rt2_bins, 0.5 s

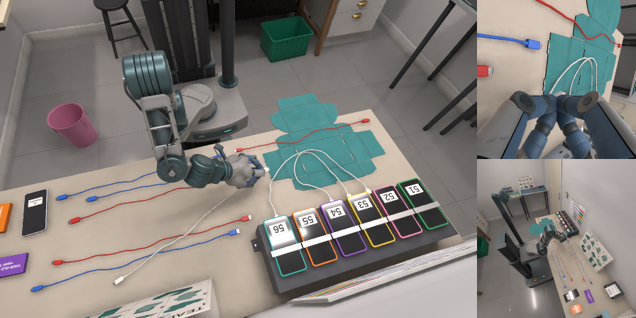R 421 136 899, -13 75 -64, 62 57 54, 0, tips 0 -9 158, 9 0 158, 0 9 158, -9 0 158. Base. Camera 779 -65 1668, -47 17 -86, 29 96 2

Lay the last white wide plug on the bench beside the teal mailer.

0 129 122 94 129 129 99 255 128 128 128 128 128 128 128 128 128 128 128 128 128 128 128
